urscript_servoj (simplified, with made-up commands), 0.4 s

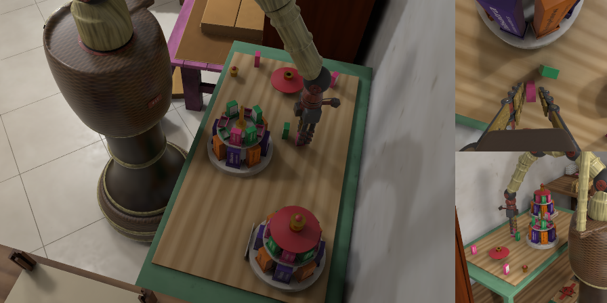R joints -25 52 30 67 0 31 157, 624 283 828, 0 0 -100, -74 67 0, 34. Torso joints 385. Base. Camera 956 -513 1986, -35 42 -84, 76 65 0
servoj([-0.4424, 0.9049, 0.5294, 1.1683, 0.0053, 0.5328, 2.7478])
rq_move(189)
set_torso([0.385])
set_base([0.000, 0.000, 0.0000])

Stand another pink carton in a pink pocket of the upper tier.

servoj([-0.4424, 0.9068, 0.5286, 1.1669, 0.0044, 0.5351, 2.7484])
rq_move(220)
set_base([0.000, 0.000, -0.0001])
